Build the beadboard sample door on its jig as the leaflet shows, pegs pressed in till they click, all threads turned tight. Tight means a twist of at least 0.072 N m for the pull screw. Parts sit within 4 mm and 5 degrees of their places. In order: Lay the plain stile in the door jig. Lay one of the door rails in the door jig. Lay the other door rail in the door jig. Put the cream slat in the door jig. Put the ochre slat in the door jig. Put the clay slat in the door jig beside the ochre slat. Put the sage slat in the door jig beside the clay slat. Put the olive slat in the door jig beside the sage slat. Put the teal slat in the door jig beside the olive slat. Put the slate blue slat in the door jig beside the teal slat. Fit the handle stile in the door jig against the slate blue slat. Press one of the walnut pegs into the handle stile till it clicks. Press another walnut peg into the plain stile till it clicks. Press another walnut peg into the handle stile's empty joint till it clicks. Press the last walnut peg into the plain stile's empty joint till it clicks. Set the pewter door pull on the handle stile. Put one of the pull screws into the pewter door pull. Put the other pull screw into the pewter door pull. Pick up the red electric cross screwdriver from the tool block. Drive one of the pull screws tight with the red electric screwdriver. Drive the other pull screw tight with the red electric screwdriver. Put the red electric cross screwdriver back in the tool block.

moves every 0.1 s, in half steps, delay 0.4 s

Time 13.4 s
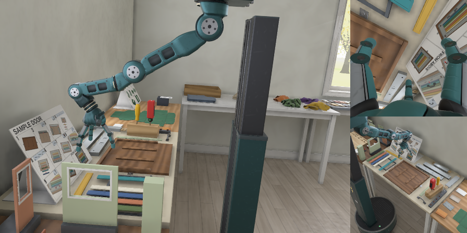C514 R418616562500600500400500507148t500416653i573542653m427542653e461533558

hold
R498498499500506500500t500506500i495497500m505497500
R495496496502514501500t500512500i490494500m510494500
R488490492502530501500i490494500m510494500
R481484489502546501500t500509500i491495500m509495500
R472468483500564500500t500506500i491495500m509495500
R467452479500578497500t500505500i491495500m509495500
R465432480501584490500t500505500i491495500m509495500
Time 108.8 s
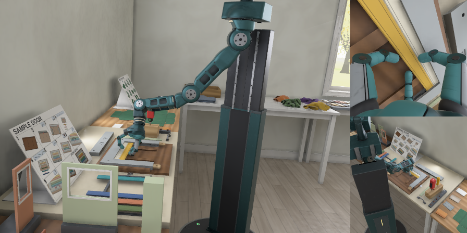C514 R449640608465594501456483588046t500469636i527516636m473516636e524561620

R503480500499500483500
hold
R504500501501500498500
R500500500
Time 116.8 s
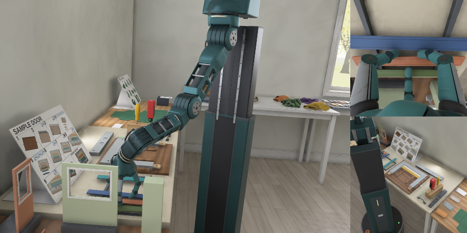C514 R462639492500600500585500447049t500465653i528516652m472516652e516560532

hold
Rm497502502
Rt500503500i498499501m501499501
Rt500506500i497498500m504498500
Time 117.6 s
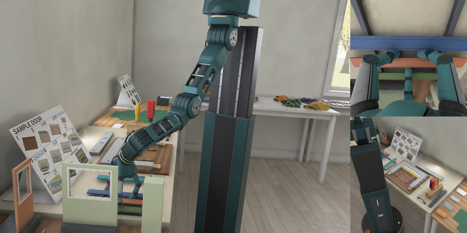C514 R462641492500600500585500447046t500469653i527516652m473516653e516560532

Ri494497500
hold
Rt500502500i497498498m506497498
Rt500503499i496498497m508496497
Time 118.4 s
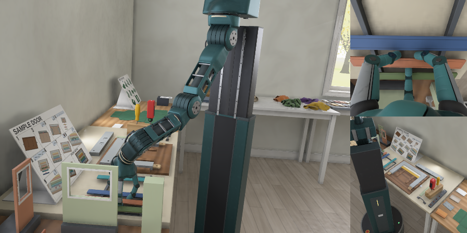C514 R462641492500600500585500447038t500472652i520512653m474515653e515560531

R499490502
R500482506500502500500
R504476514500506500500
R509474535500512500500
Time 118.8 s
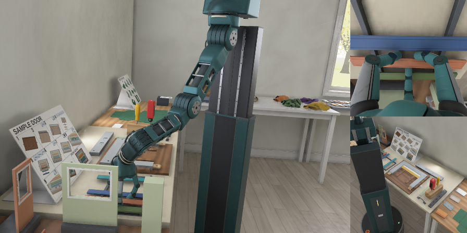C514 R462641492500600500585500447037t500473651i520512652m474515653e515560531

R514474560500522500500
R522482591501534498500
R529488613501542498500
R532492624500546500500
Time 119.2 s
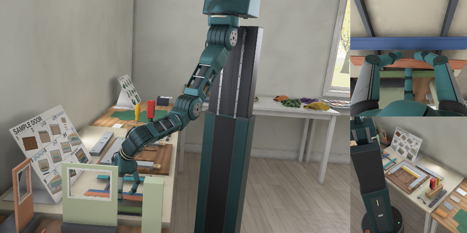C514 R462637494500600500583500444037t500473651i520512652m474515653e517562534

R533494630500548500500
R533494630501548498500
R533496630501548498500
R531496628503550500500
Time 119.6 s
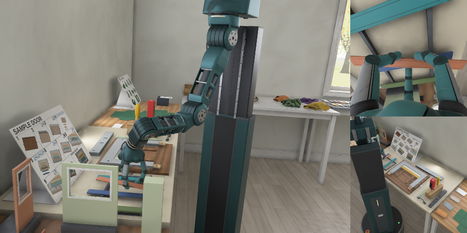C514 R467633514500600500567500426037t500473651i520512652m474515653e524570546

R533496630503550500500
R533498630500548500500
R533500630500548500500
R534500628500550500500
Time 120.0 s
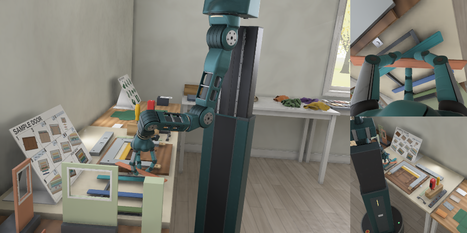C514 R475632541500600499537499407037t500473651i520512652m474515653e533577562

R534502628502550501500
R534506628502550501500
R533510627503548500500
R530512614503544500500
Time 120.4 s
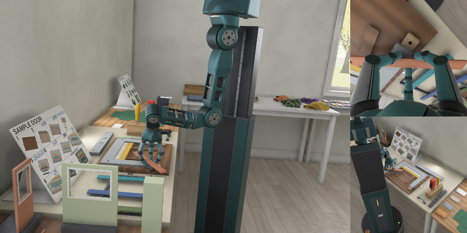C514 R482631567500600499503499400037t500473651i520512652m474515653e544579571

R526514597504540501500
R519512572503530503500
R510510546503518503500
R503506521503508500500
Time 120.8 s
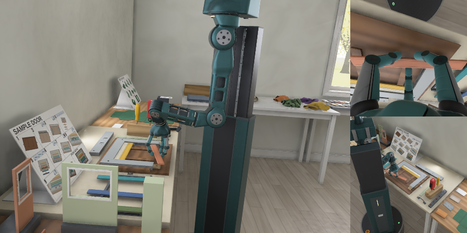C514 R490633593499600498468498405037t500473651i520512652m474515653e550579574

R499502507
R499500502
hold
hold
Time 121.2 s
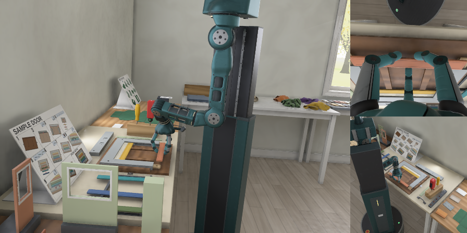C514 R494635607497600500450498413037t500473651i520512652m474515653e550579573

R498502499502500501500
R497506497
R497512497504500501500
R497516497
R496514499
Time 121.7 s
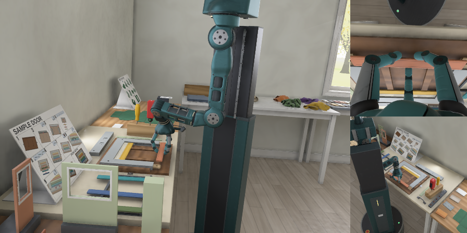C514 R494635607498600500450499413037t500473651i520512652m474515653e550579573

R494512500
R492508501
R493504499
R490500499
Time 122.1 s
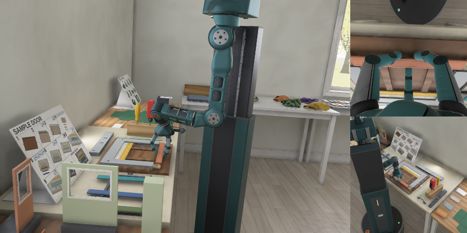C514 R493637607497600503450501413037t500473651i520512652m474515653e550579573

R490500499
R486500501
R483500501
R476500500
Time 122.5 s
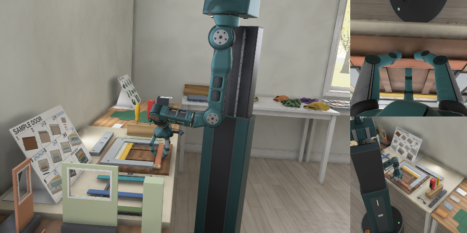C514 R492639607497600503450501413037t500473651i520512652m474515653e548579574

R470500501
R467500501
R467500501
R466500499t500500501i500500499m504498498
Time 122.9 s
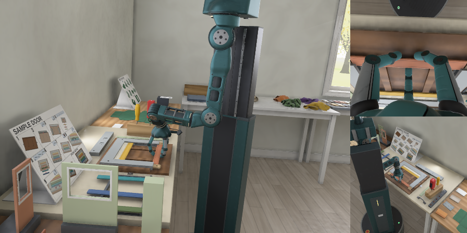C514 R489639607497600503450501413037t500473651i520512652m474515653e546579574

R467500501t500497501i504502500m500500499
R466500502t500495501i507504501m498501500
R465500501500500503500t500495500i507504501m498501500
R463498500499502510500t500496500i506504501m498501500
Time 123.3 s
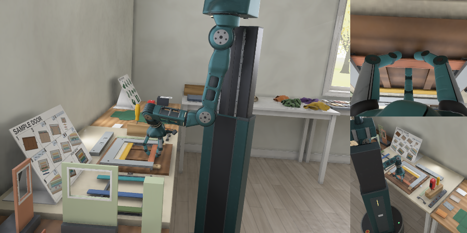C514 R483639607497600503450501413036t500473651i520512652m475515653e540578576

R460496500498502517500t500499500i505503501
R459496501497504524500
R456496501496504529500
R455496500499502526500
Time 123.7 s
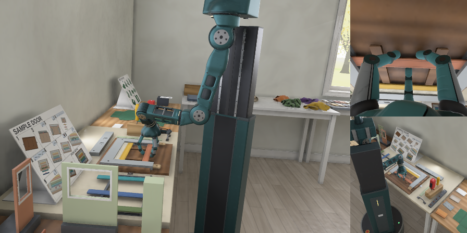C514 R476639607497600503450501413044t500469652i525515652m473516653e533577577

R456498501500502518500
R462498501499502510500i499499500
R470500501
R480500501
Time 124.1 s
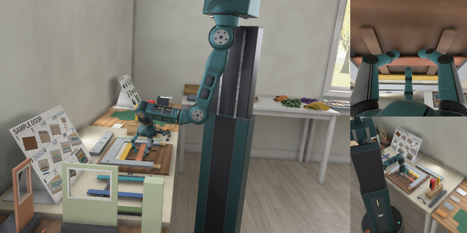C514 R466638607482598501449491415050t500468652i530517653m472516653e532577577

R489500501i499499500
hold
R498500499
hold
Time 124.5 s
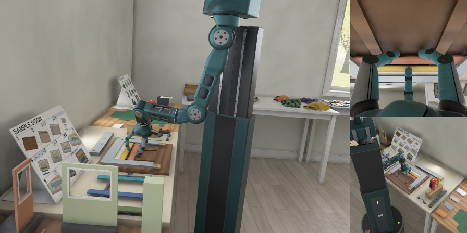C514 R458638608473596501448487415049t500468652i529517653m472516653e529576578

hold
R503494500500500497500
R503486500501498493500
R503472500502490483500
R503464500502480473500
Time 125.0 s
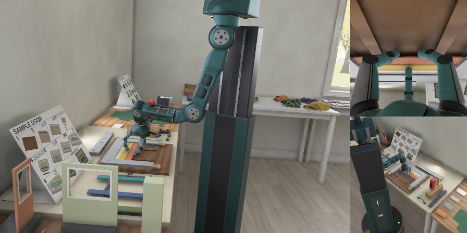C514 R457638608473596501449487415049t500468652i528516653m472516653e527576578

R501458498502470470500
R501460498504462471500t500499500i501500500
R503468500503464479500
R503478500501472487500
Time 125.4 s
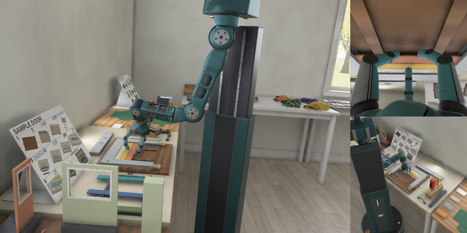C514 R457635608479598501450490414048t500468652i528516653m472516653e526575578

R501488498500484494500
hold
hold
hold
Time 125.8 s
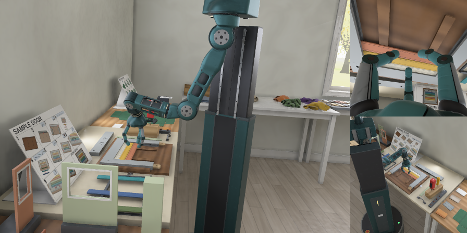C514 R458627607498600500471500404049t500467652i529516653m472516653e519573579

B500500497
R502500501 B500500489
B500500477
B500500464
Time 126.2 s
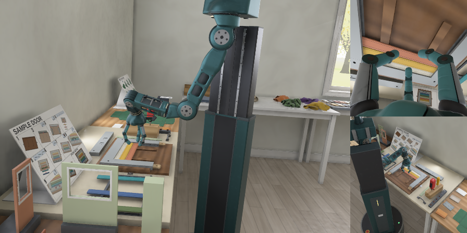C514 R458626607500600500478500402050t500467652i529517653m472516653e519573579

B500500452
R500500503 B500500442
B500500434
B500500428
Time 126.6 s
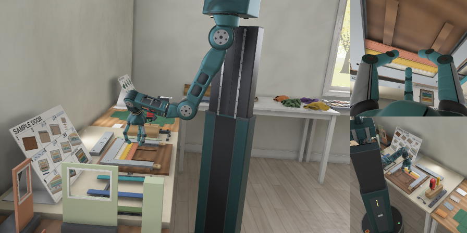C514 R459626610500600500475500403050t500467652i529517653m472516653e519573580

B500500423
B500500419
B500500418
B500500419
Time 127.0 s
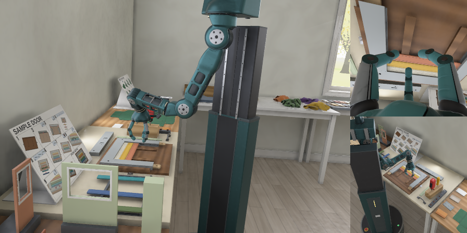C514 R464626626500600500460500408050t500467652i529517653m472516653e518573587

B500500422
R500500500 B500500427
B500500434
B500500443
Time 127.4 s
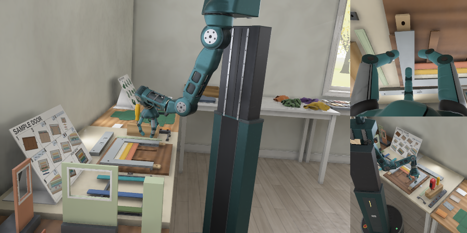C514 R474626647500600500440500420050t500467652i529517653m472516653e518573596

B500500453
B500500464
R498500499 B500500476
B500500489
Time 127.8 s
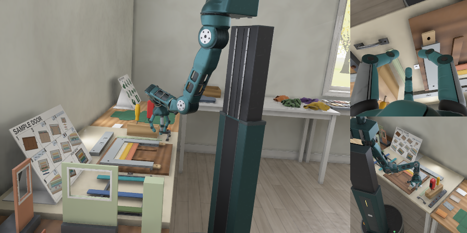C514 R488626664500600500425500434050t500467652i529517653m472516653e520573605

R497500497 B506500497
B519500498
B535500495
B548500491
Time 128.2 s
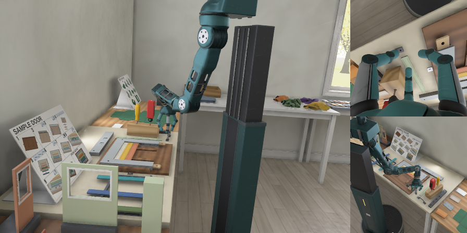C514 R497626672500600500418500443050t500467652i529517653m472516653e522573609

B556499489
B559499488
B557499490
B550500493
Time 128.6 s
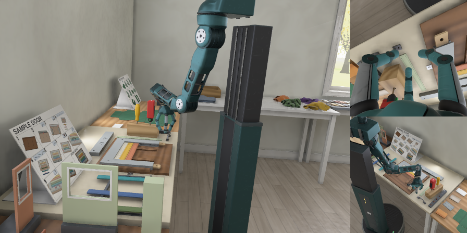C514 R492626670499600500417499444050t500467652i529517653m472516653e515573608

B539500494
B523500495
hold
R509498502
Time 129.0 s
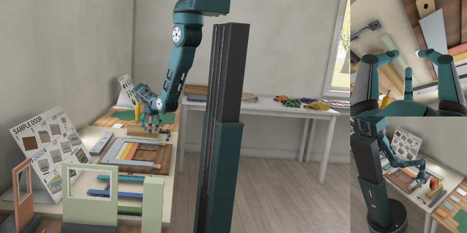C514 R470626666500600500415500447050t500467652i529517653m472516653e493573603

hold
hold
hold
hold
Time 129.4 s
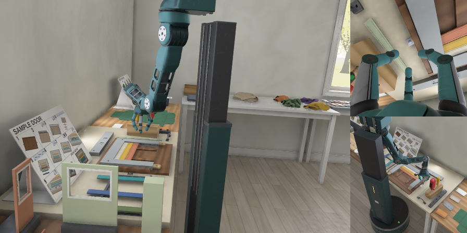C514 R459626664501600500415501448050t500467652i529517653m472516653e482573601

hold
hold
hold
R487502502500490500500
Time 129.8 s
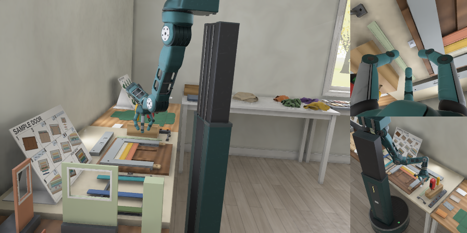C514 R461626665500600500415500448050t500467652i529517653m472516653e483573601

R469504505500476500500
R445510511500458500500
R426514518500440500500
R408520526500422500500
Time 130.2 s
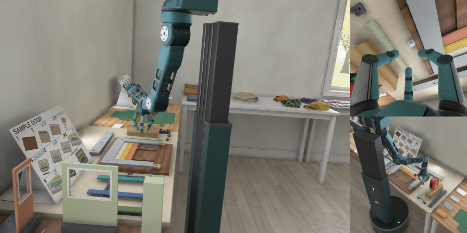C514 R461626665500600500415500448050t500467652i529517653m472516653e483573601

R400524535502412501500
R408524539502418501500
R425524538502430501500
R448520532500448503500
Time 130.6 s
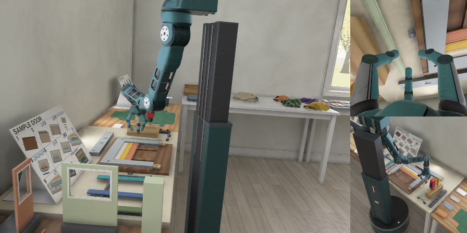C514 R451628667501600500432500426050t500467652i529517653m472516653e479572602

R470514525500466503500
R488506514500484503500
hold
R500500500502500501500
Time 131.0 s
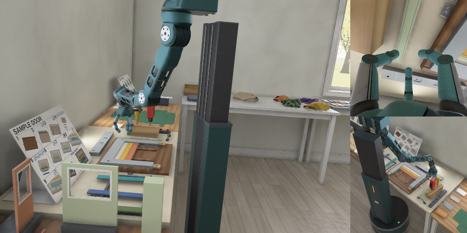C514 R433633674501600500483500401050t500467652i529517653m472516653e472568608

hold
R500502500
R500506500
R500510500
